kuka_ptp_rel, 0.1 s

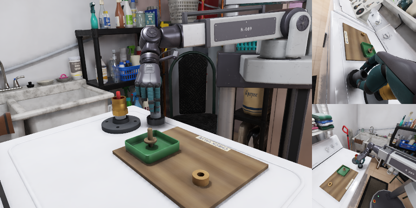R joints 61 86 64 36 -75 -76, 414 -428 59, 1 0 -100, 99 16 1, 25, tips 15 26 122, 24 66 123, 6 65 123, -8 30 73, -17 31 63. Torso joints 702. Camera 1085 -270 287, -93 -21 -30, -21 98 -4

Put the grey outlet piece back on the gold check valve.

PTP_REL {A1 0.00, A2 1.42, A3 -0.6, A4 -0.19, A5 -1.15, A6 0.85}
GRIP(10.0)
SET_ring({ring_x 0.1, ring_y -0.4, ring_z -1.1})
SET_little({little_x 0.2, little_y -0.1, little_z -1.4})
